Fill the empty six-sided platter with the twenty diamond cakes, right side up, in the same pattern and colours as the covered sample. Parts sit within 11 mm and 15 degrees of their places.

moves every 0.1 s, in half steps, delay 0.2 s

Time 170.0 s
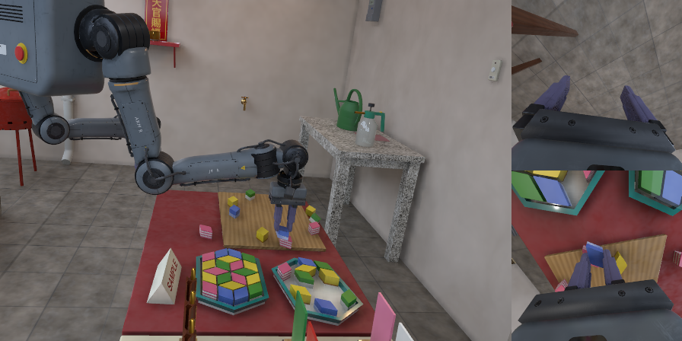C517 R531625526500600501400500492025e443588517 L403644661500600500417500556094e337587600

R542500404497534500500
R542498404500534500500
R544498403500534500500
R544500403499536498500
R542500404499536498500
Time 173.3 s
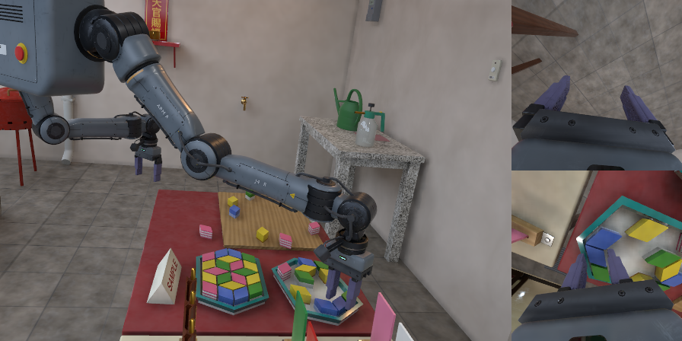C517 R559633459500600501427500568039e476567492 L404644661500600500417500556094e337587600

R483482545500486500500
R474490574500478500500
R466498594500474500500
R466500599500472500500
R466500599500470500500
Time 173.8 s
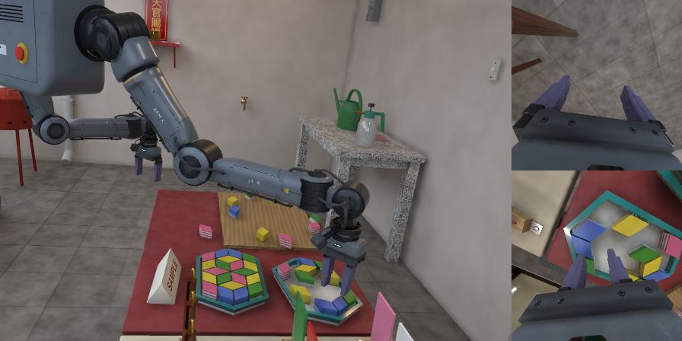C517 R556630468501600500420500560039e470573497 L404644661500600500417500556094e337587600

R464500601501468502500
R464500601501470502500
R464500601500470500500
R464500601500470500500
R466502599501470502500
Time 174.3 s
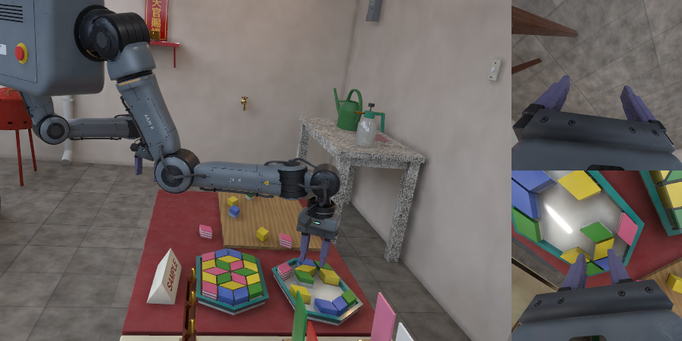C517 R547629496501600500406501535039e457583508 L404644661500600500417500556094e337587600

R468500595501472502500
R469500591500474500500
R472500576500478500500e481506511
R479500559501482502500
R487500540501488502500
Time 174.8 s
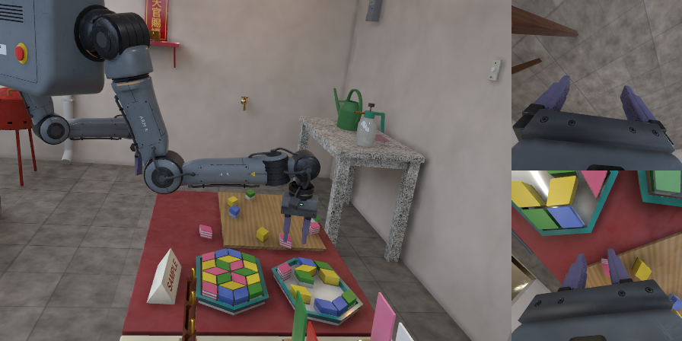C517 R537629524501600500400501508039e448587515 L404644661500600500417500556094e337587600

R493500526500492500500
R496500511
hold
R500500500
hold
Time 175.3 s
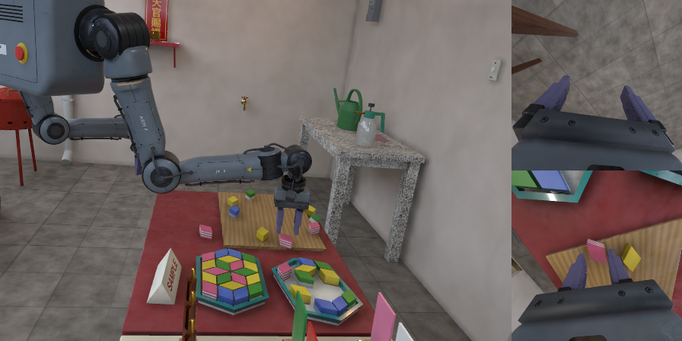C517 R534629534500600500400500497039e446587517 L404644661500600500417500556094e337587600

hold
R500508500
R500516500501498502500
R499520498
R500518500
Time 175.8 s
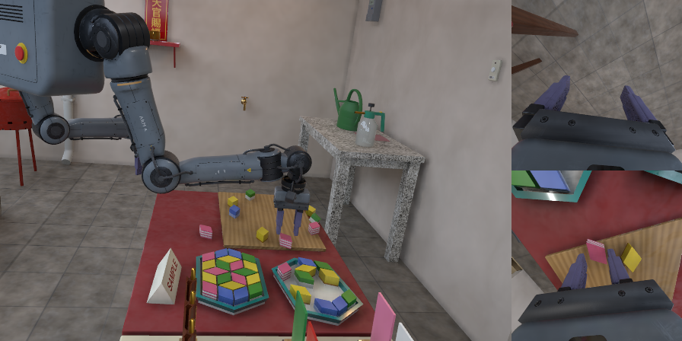C517 R534631534500600500400500497039e445587517 L404644661500600500417500556094e337587600

R500512500
hold
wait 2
R498500501500500500497
hold
hold
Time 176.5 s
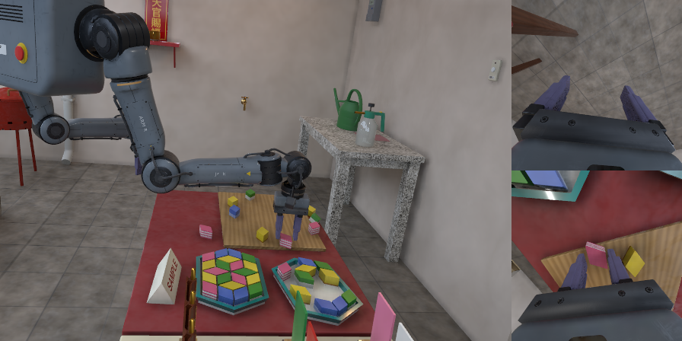C517 R534634534500600500400500497039e445587517 L404644661500600500417500556094e337587600

R500500500500500500497
hold
R500500500500500500497
hold
R500500500500500500497
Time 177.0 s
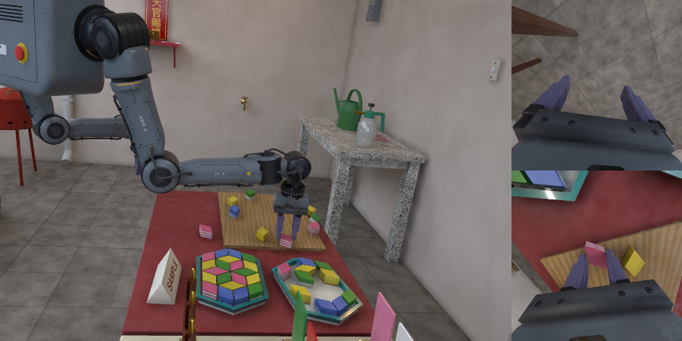C517 R534634534500600500400500497031e445587517 L404644661500600500417500556094e337587600

hold
hold
R500492500500500500497
R502478499
R507464484500498500500
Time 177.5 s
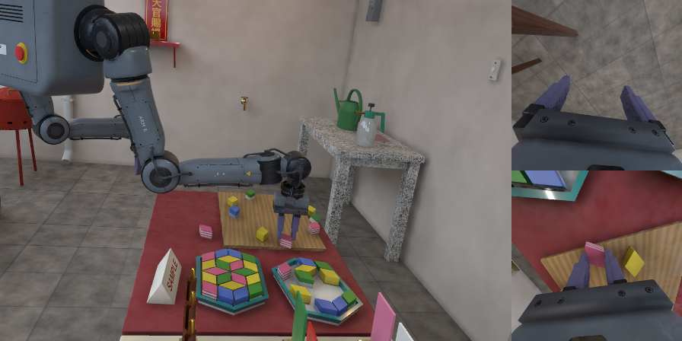C517 R534634534500600500400500497029e445587517 L404644661500600500417500556094e337587600

R517458455500494500500
R526466428500492500497
R533482409500490500500
R536494399500488500500
R536498399499486498500
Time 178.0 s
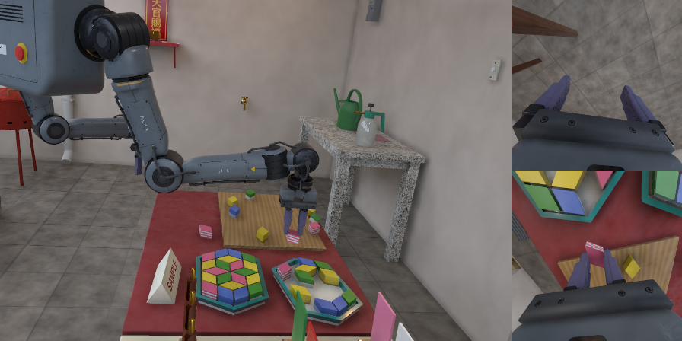C517 R538625522500600501400500492027e448586516 L404644661500600500417500556094e337587600

R536498399499486498500
R536500399500488500497
R536500399500488500500
R534500404499488498500
R529500416499490498500
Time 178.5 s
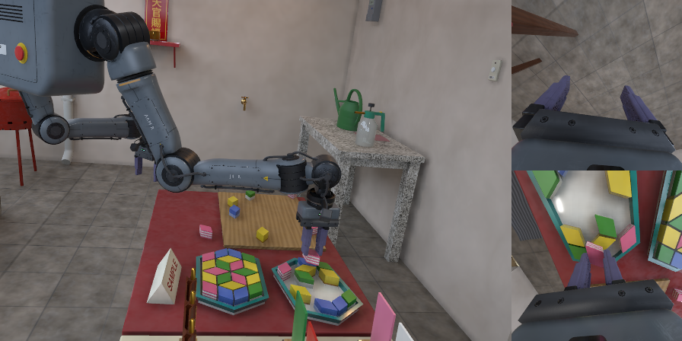C517 R546625497500600501402500481026e458582509 L403644661500600500417500556094e337587600

R523502431499492498500
R518506450500492500500
R511508470
R506506485
R500504494
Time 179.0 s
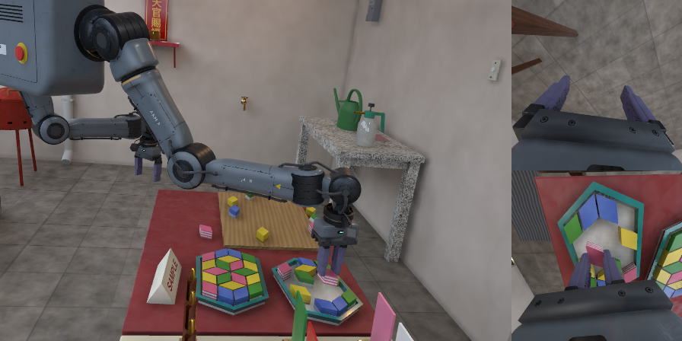C517 R554626475500600501404500471026e467575500 L404644661500600500417500556094e337587600

R500502500499500498500
hold
R500500500
R502502499
R503508500
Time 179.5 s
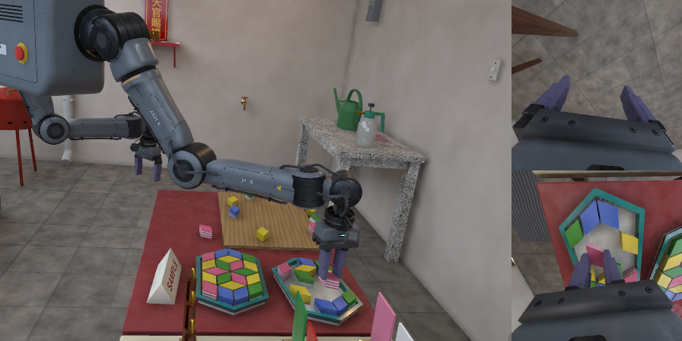C517 R554626474500600500404501471026e468575499 L403644661500600500417500556094e337587600

R503518500498498501500
R500530500
R500532500
R500528500
R500518500
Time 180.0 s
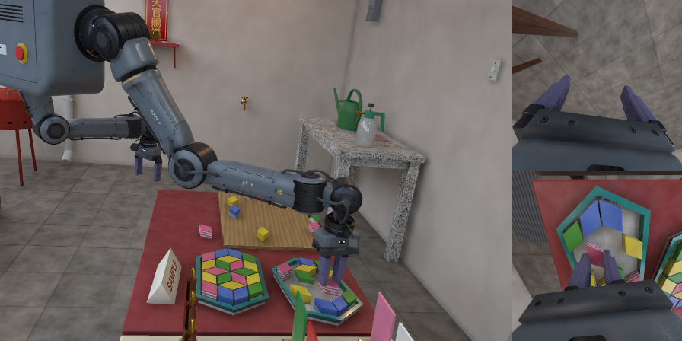C517 R555632473500600500405500470026e468574498 L404644661500600500417500556094e337587600

hold
hold
R500500500
hold
R500500500500500500514
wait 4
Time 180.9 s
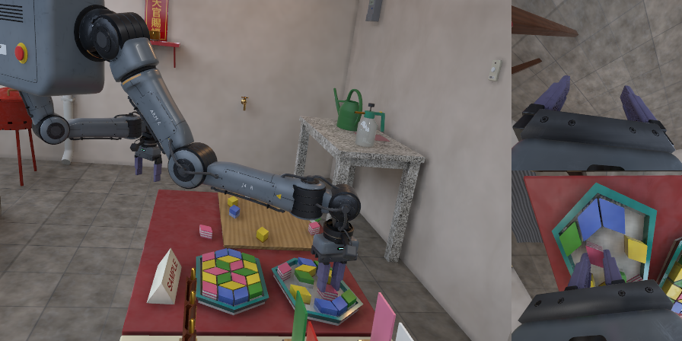C517 R555635474500600500405500470026e468574497 L404644661500600500417500556094e337587600

hold
R500494503
R502484509
R502480530500502500500
R503482560500504500500
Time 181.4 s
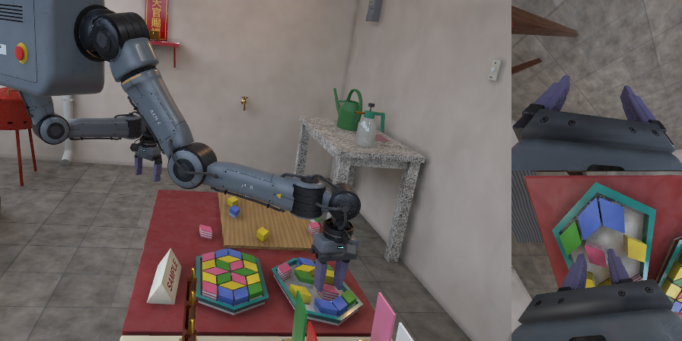C517 R555634474500600500405500470040e468575497 L403644661500600500417500556094e337587600

R503490584
R501496598500504500500
R503498602
R504498601502504499500
R504498601503506500500
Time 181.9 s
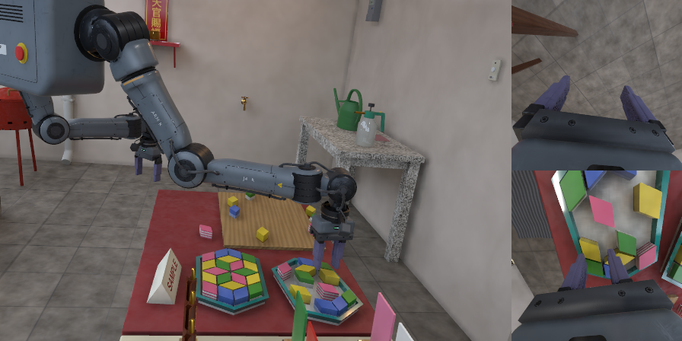C517 R556630494500600499404500473040e466577505 L403644661500600500417500556094e337587600

R503498602501504502500
R503498602500504500500
R504498601500504500500
R504498601500504500500
R504498601500504500500
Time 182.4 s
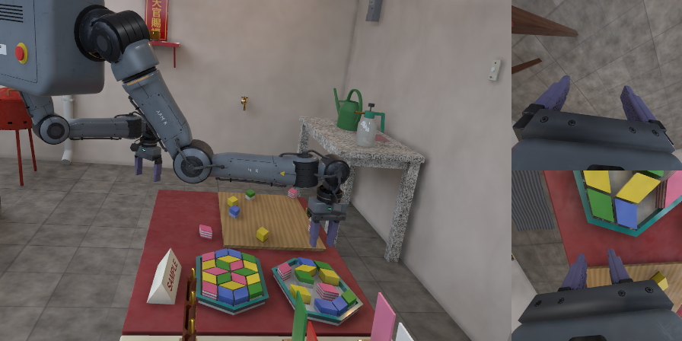C517 R557630523500600500403500477040e466577515 L404644661500600500417500556094e337587600

R503498600502504499500
R502498595503504500500
R501498582
R504498567500502500500
R503498550
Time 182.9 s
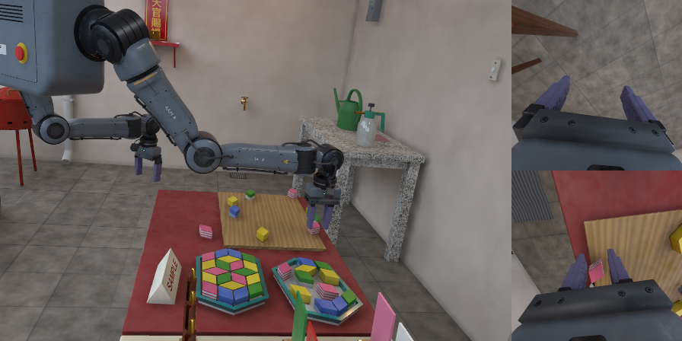C517 R558629548500600500402500481040e470574525 L403644661500600500417500556094e337587600

R501498533500502500500
R500500518
hold
hold
hold
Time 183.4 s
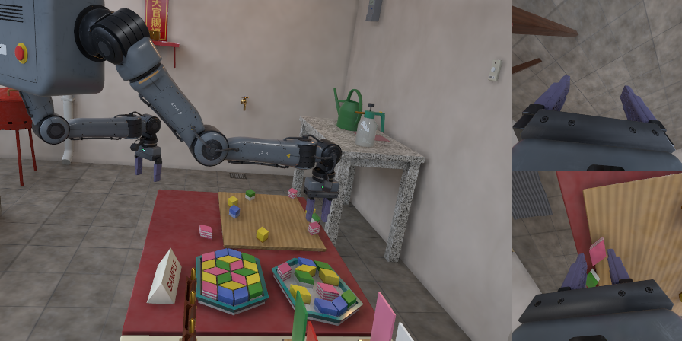C517 R559629560500600500402500482040e473570531 L404644661500600500417500556094e337587600

R497510500
R497518500
R497522500
R500518500
R500510500
R501502502502500499500
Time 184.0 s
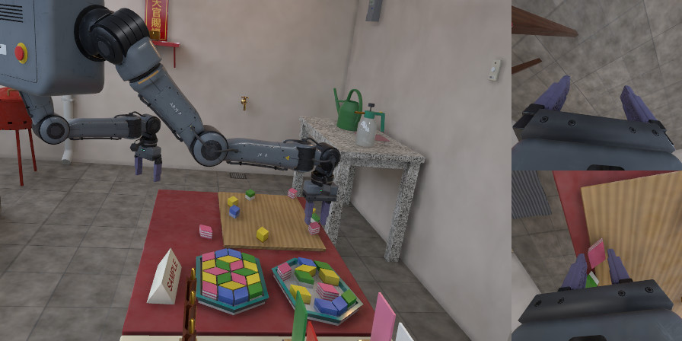C517 R558632560500600500402500482040e473570531 L403644661500600500417500556094e337587600

R500502500
hold
hold
hold
R500500500500500500497
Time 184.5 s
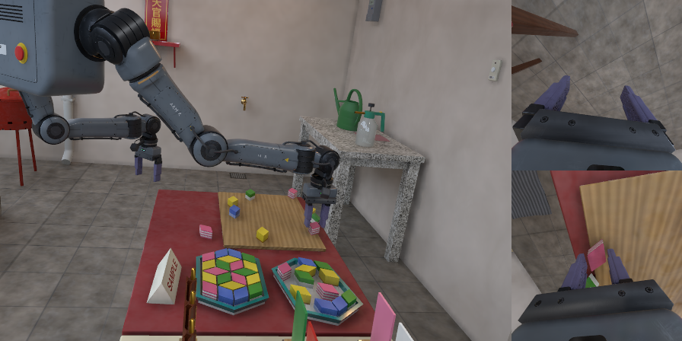C517 R558634560500600501402500482040e472570531 L404644661500600500417500556094e337587600

hold
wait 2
R500498500500500500497
hold
R500500500500500500497
hold
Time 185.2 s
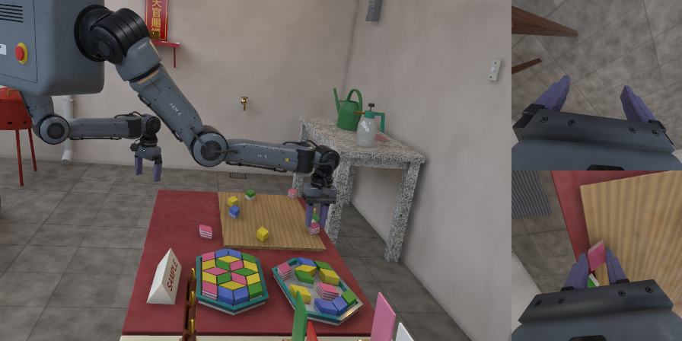C517 R558633560500600501402500482034e472570531 L404644661500600500417500556094e337587600

R500500500500500500497
hold
hold
hold
R500492500500500500497
R500480500
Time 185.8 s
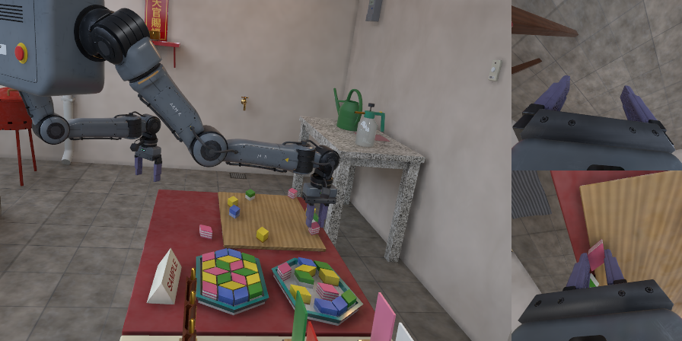C517 R558634560500600501402500482029e472570531 L404644661500600500417500556094e337587600

R497470481500506500500
R490466451500516500500
R485472424500524500497
R480486407498528501500
R479496400498532501500
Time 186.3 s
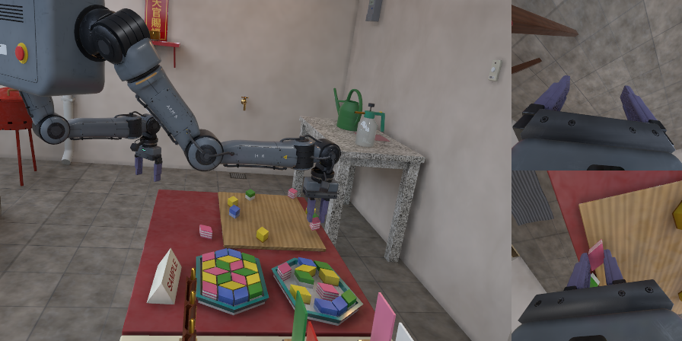C517 R557627553501600501400501490027e470573528 L404644662500600500417500556094e337587600

R480500399500532500500
R480500399500532500500
R479500400498532501500
R479500400498532501497
R480500399500532500500e482510460
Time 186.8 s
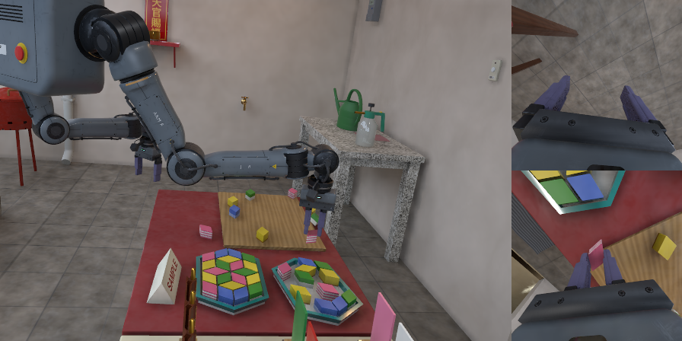C517 R551625525501600500402501521026e461580518 L403644661500600500417500556094e337587600

R480500399500532500500e484506459
R480500399500532500500
R480500402498532501500
R481500406498530501500
R484500416500526500500
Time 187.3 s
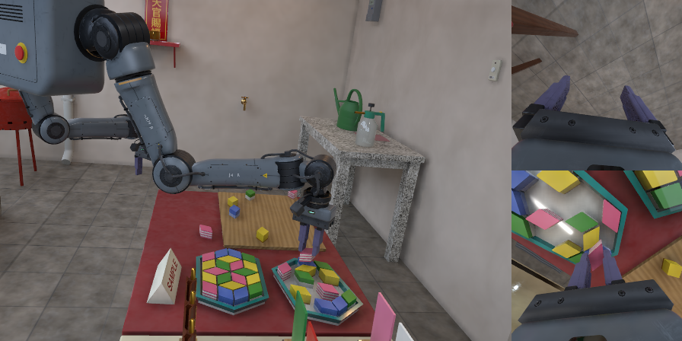C517 R545626500501600501412500547026e456583508 L403644661500600500417500556094e337587600

R487500432500522500500
R490502451498516501500
R493504467498510501500
R496504483
R498502494499502498500
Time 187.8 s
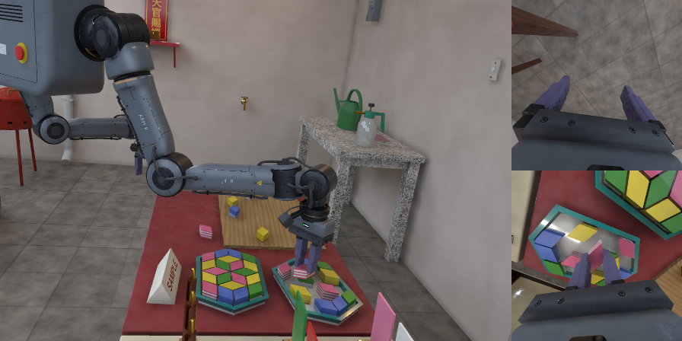C517 R541626478500600500426500567025e454583501 L403644661500600500417500556094e337587600

R500500500
hold
hold
R500506500501500502500
R500514500
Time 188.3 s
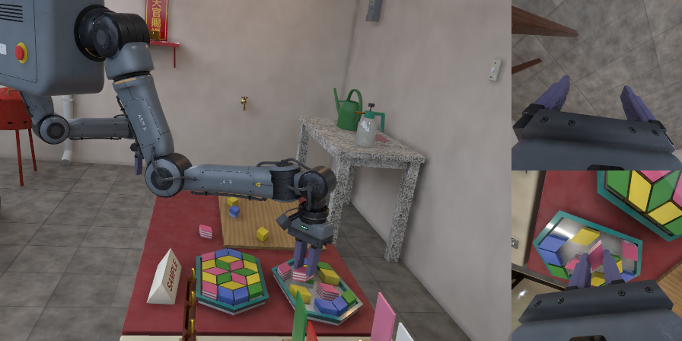C517 R540626477501600500427501568025e454583500 L403644661500600500417500556094e337587600

R500522500
R500528500
R500526500
R500518500
hold
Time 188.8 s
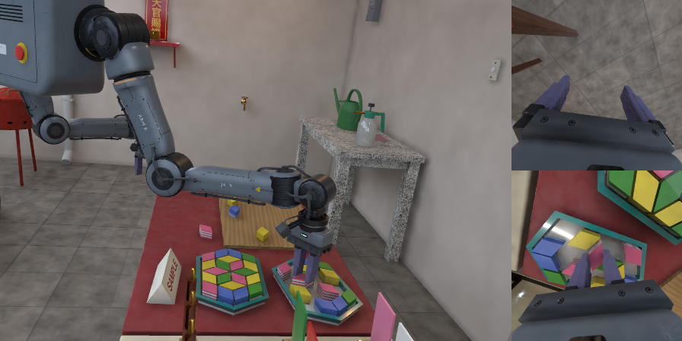C517 R540632477500600501427499568025e454583501 L403644661500600500417500556094e337587600

R500502500
hold
hold
R500500500500498500515
hold
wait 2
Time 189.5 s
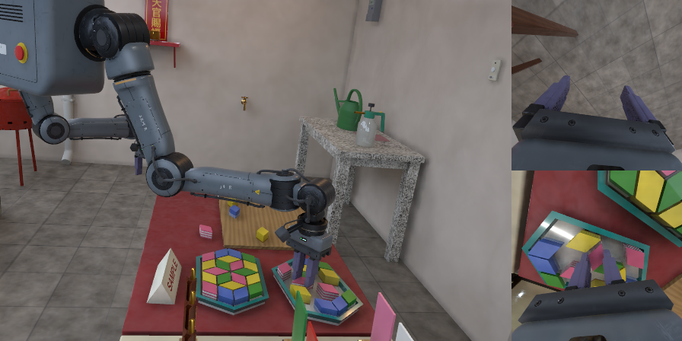C517 R540633477500600501426500568025e454583502 L403644661500600500417500556094e337587600

hold
hold
R500498500
R495488504
R488478513498496501500
R465480532497484503500
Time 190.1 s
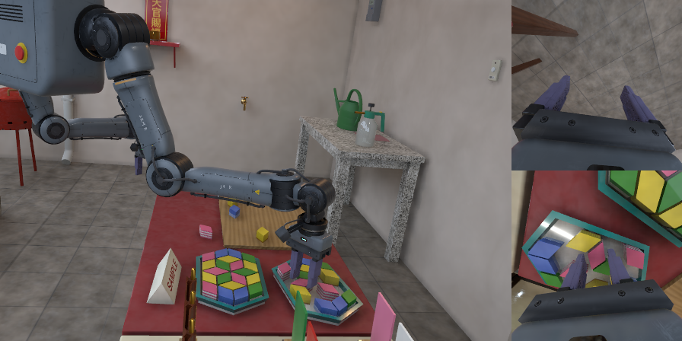C517 R540633477500600501426500568040e454583502 L404644661500600500417500556094e337587600

R441486555497474503500
R426494567495470504500
R421500574494468505500
R421500574494466505500
R423500573495466504500e426510487
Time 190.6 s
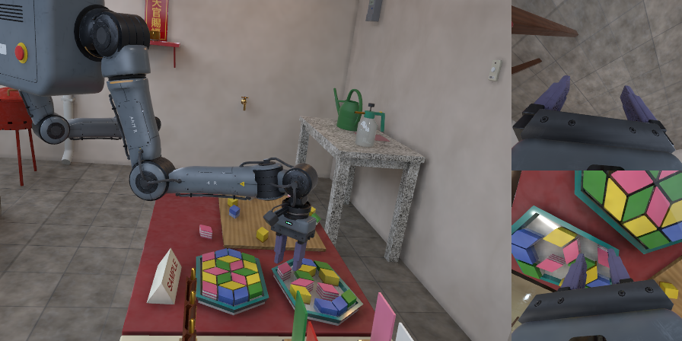C517 R531629486499600498418500557040e441588503 L404644661500600500417500556094e337587600

R423500573494468502500e431506480
R421500574494468502500
R423500576494466502500
R424502574494466502500
R424502574494466502500
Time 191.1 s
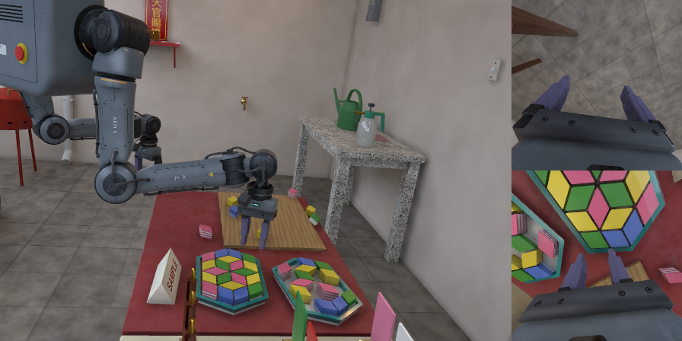C517 R509628507498600491404501528040e421590499 L404644661500600500417500556094e337587600

R426500573493466501500
R427500572493468501500
R430502566494470500500
R443506556496474501500
R456512545496480501500
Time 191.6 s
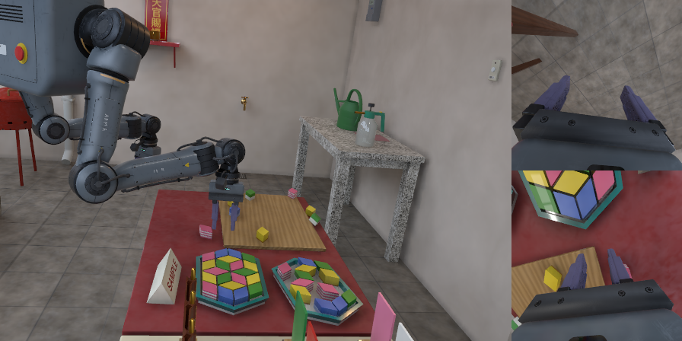C517 R486628529502598482400501493040e411587489 L403644661500600500417500556094e337587600

R473514530498488501500
R484514516500494500500
R492510506
hold
hold
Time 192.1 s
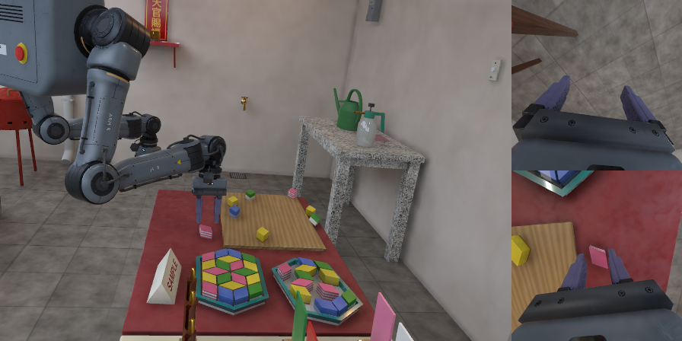C517 R476631540505598480403500477040e413586484 L404644661500600500417500556094e337587600

hold
hold
R501510502
R501520502
R501522502
R500518500
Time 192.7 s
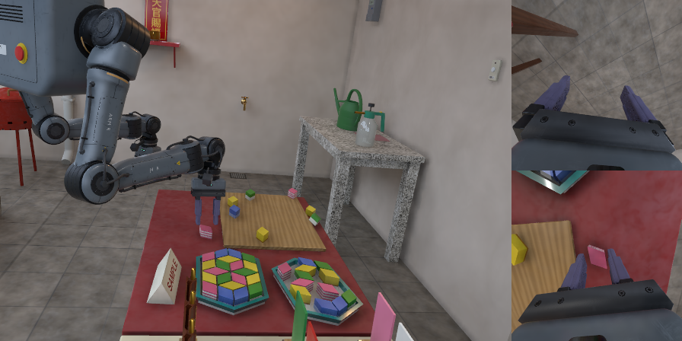C517 R476632540505598480403500477040e413586484 L404644661500600500417500556094e337587600

R500510500
hold
hold
R500500500500500500497
hold
hold
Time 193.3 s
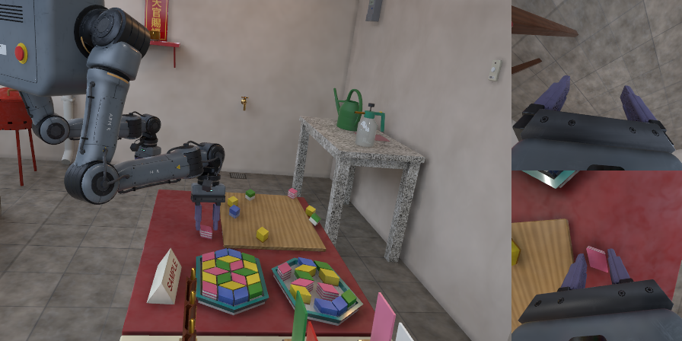C517 R476636540505598480403500477040e413586483 L404644661500600500417500556094e337587600

R500500500500500500497
hold
R500500500500500500497
hold
R500500500500500500497
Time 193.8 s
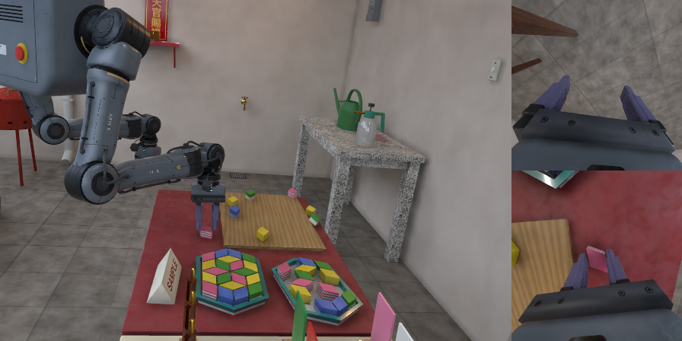C517 R476636540505598480403500477032e413586483 L404644661500600500417500556094e337587600

hold
R500500500500500500497
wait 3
R500500500500500500497
hold
hold
R500498500
R500486500
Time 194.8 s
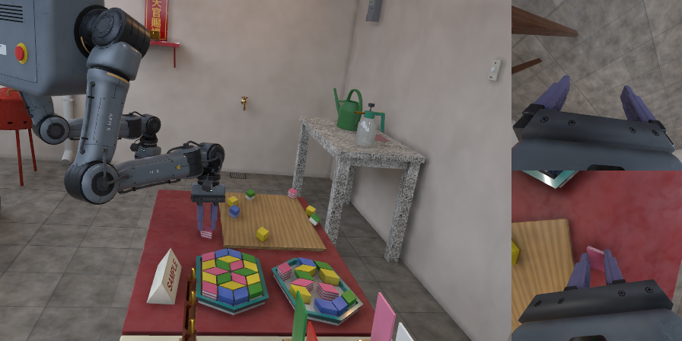C517 R476636540505598480403500477027e413586483 L404644661500600500417500556094e337587600

R503470497500500500497
R512450487
R522440471e501500504
R543458448e497500505
R559482427498498501500e492502512
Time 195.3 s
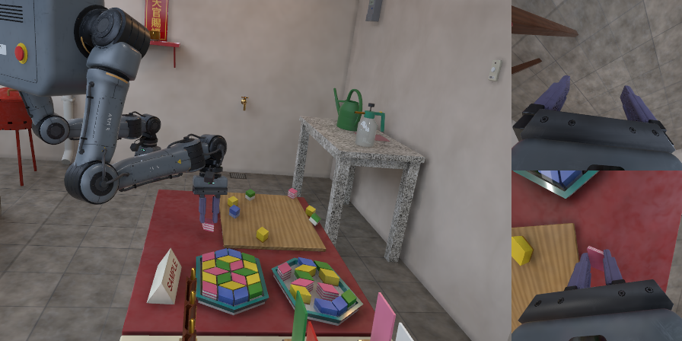C517 R477628538505598480403500477026e413586484 L403644661500600500417500556094e337587600

R565494419e493504516
R567498418500498500500e501506517
R567500418
R568500419499498498500
R570502418499498498500
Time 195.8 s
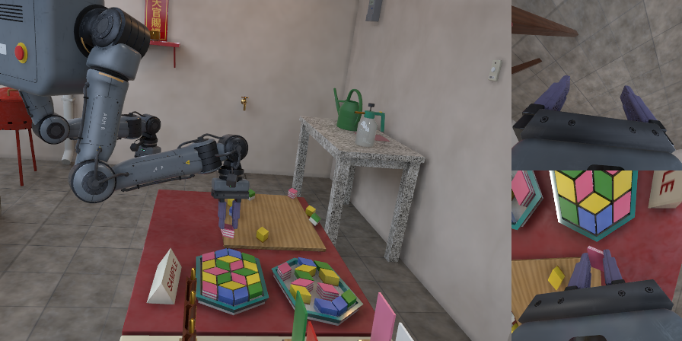C517 R494624518504598480403499475026e411587488 L403644661500600500417500556094e337587600

R568502416499498498500
R567500418499498498500
R568500416499498498500
R570500418499498498500
R570500418499498498500
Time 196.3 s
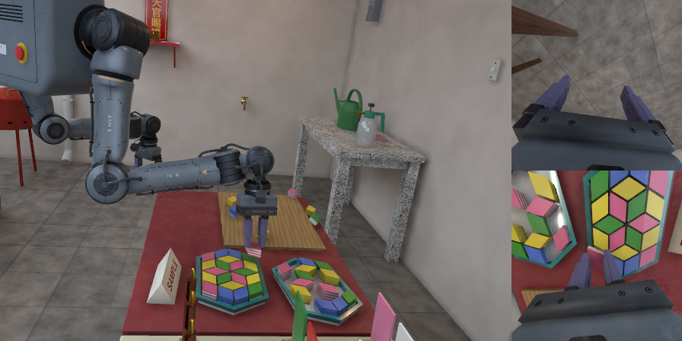C517 R510624497505598481404499474026e420589494 L403644661500600500417500556094e337587600

R568498416
R568498416499498498500
R566500421
R563502426500498500500
R552504438
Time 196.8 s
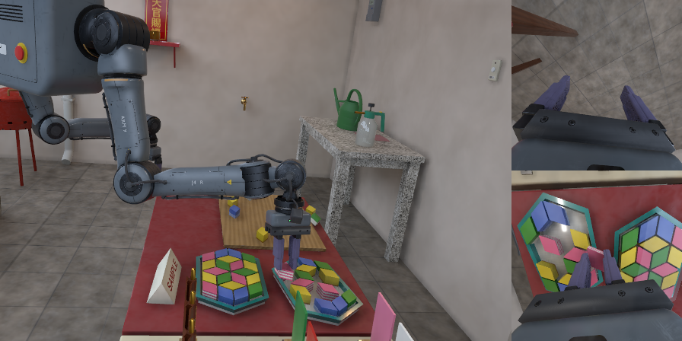C517 R528624474505598481404500472026e437587495 L403644661500600500417500556094e337587600

R543506451499498498500
R527510467
R516510481
R508506494
hold
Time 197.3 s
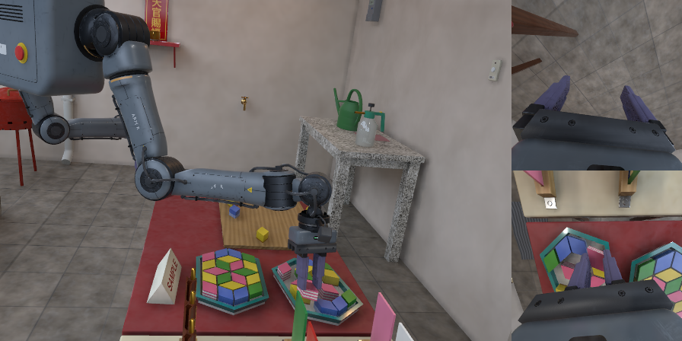C517 R541626458505598481404499471026e450582491 L404644661500600500417500556094e337587600

R500500500
hold
hold
R500504500
R502508499503500500500
R499518498
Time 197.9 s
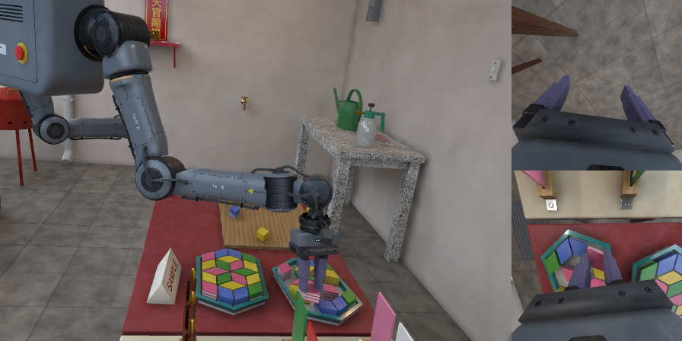C517 R542627457506598481404500471026e451582490 L404644661500600500417500556094e337587600

R500524500
R500524500
R500518500
R500510500
hold
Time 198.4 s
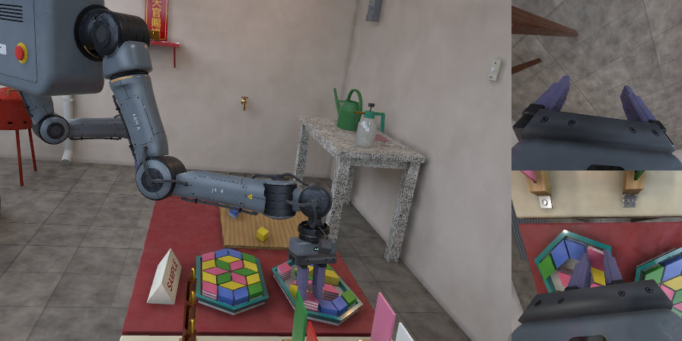C517 R541632457505598482404500471026e451582491 L403644661500600500417500556094e337587600

R500500500
hold
R500500500500500500514
hold
R500500500
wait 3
R500498500
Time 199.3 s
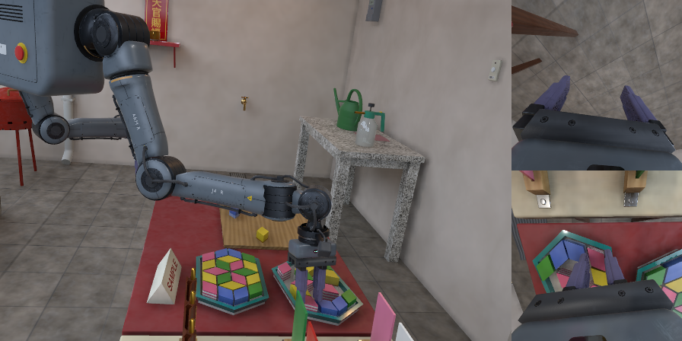C517 R541633457506598482404500471037e451582491 L403644661500600500417500556094e337587600

R498488507
R494478518500498500500
R482480547503496500500
R469486575504494502500
R462496592504492502500
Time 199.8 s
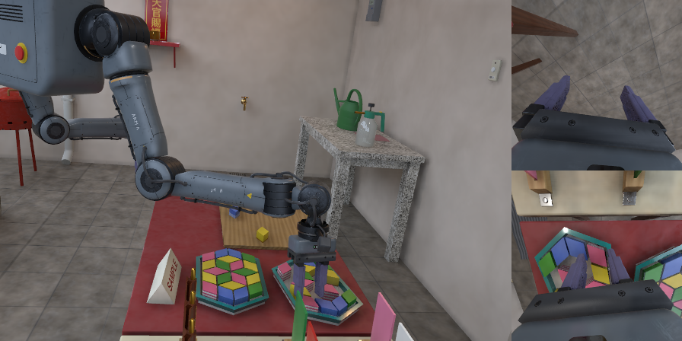C517 R541630459506598482405500470040e450583491 L404644661500600500417500556094e337587600

R460500599504490502500
R460502599504492502500
R460502599505492503500
R462502600505490503500e463510521
R460500602507492502500e464508517
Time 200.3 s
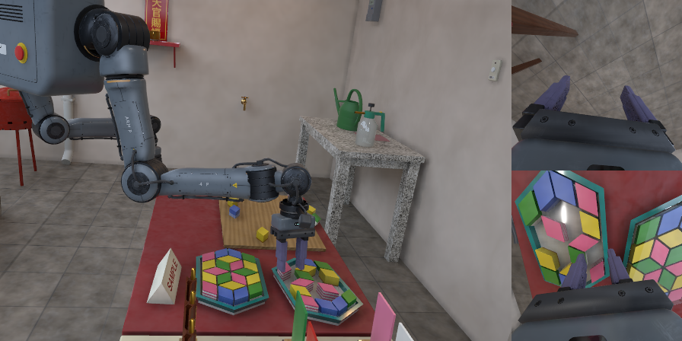C517 R531628484506599486407500463040e439588500 L403644661500600500417500556094e337587600

R459500600506492500500e467508517
R460502599504490502500
R460502599505492503500
R462500600505492503500
R460502602505490503500
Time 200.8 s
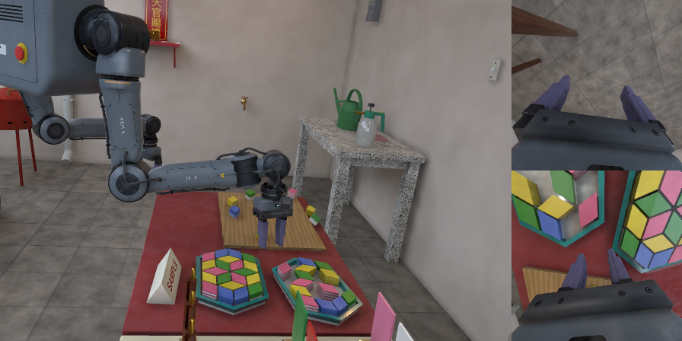C517 R520629512506599491411501455040e429590505 L403644661500600500417500556094e337587600

R459502600505492503500
R459500600505492503500
R460500599504490502500
R462500600504490502500
R462500600505492503500
